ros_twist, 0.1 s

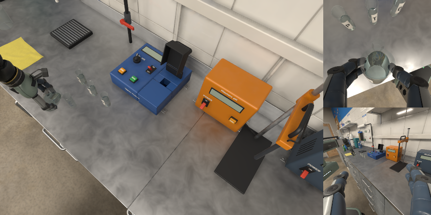R 580 -54 305, -9 98 -19, 100 8 -2, 126, tips 0 -75 146, 12 74 147, -12 74 147. L 103 703 87, 25 9 -96, 34 -94 0, 48, tips 0 33 145, 12 -32 146, -12 -33 147. Camera 442 288 721, 9 48 -87, 99 -10 4

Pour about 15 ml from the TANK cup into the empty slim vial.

right_twist: {linear: {x: 0.000, y: 0.000, z: 0.000}, angular: {x: 0.00, y: 0.00, z: 0.00}}
right_gripper: {position: 0.126}
right_thumb: {thumb_x: 0.000, thumb_y: 0.000, thumb_z: 0.000}
right_index: {index_x: 0.000, index_y: 0.000, index_z: 0.000}
right_middle: {middle_x: 0.000, middle_y: 0.000, middle_z: 0.000}
left_twist: {linear: {x: 0.010, y: 0.003, z: 0.009}, angular: {x: -0.15, y: 0.47, z: 0.04}}
left_gripper: {position: 0.033}
left_thumb: {thumb_x: 0.000, thumb_y: 0.000, thumb_z: 0.000}
left_index: {index_x: 0.000, index_y: 0.000, index_z: 0.000}
left_middle: {middle_x: 0.000, middle_y: 0.000, middle_z: 0.000}
